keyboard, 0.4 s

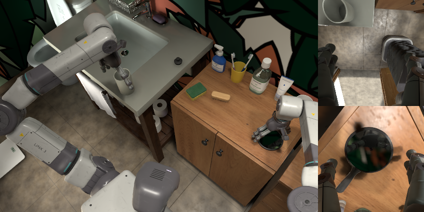R 382 1042 487, 0 100 0, -99 0 -14, 126, tips 0 -75 146, 12 74 147, -12 74 147. L -249 723 619, 0 100 0, 73 0 -69, 126, tips 0 75 145, 12 -74 147, -12 -74 147. Camera 1092, -10 83 54, 99 12 0

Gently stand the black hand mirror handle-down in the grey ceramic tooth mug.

R> d4 f6 q1
